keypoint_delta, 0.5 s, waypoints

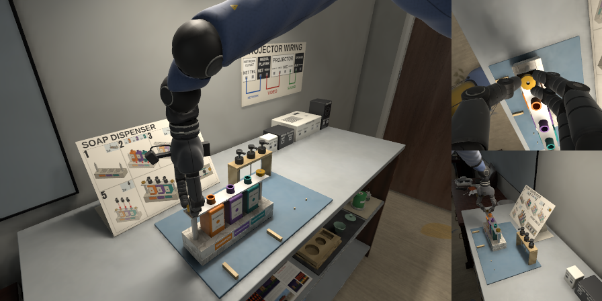R -90 351 461, 0 100 0, -34 0 94, 17, tips 0 -21 176, 15 19 178, -15 18 178. Base. Camera 1341, -1 42 91, 100 3 0

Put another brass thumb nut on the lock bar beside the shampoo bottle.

R498501501474500516525500482t500515494i500490496m500490496 B500500500
